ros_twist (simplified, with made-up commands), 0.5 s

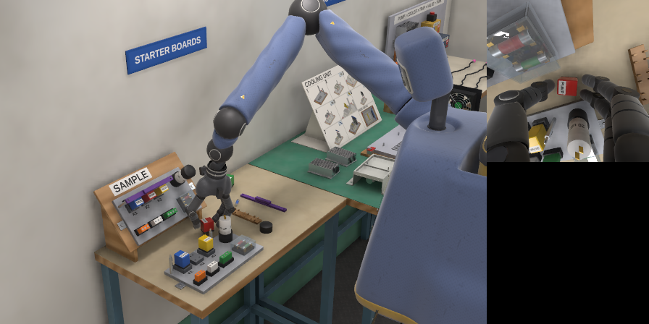R 688 101 43, 20 2 -98, -47 -88 -11, 47, tips 0 -35 177, 15 34 178, -15 34 178. Camera -343 1392 1069, 51 -74 -45, -83 -56 -1

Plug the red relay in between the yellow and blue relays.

twist: {linear: {x: -0.001, y: 0.000, z: -0.001}, angular: {x: 0.00, y: 0.00, z: 0.00}}
gripper: {position: 0.037}
thumb: {thumb_x: 0.000, thumb_y: 0.009, thumb_z: 0.001}
index: {index_x: 0.000, index_y: -0.011, index_z: 0.001}
middle: {middle_x: 0.000, middle_y: -0.008, middle_z: 0.002}
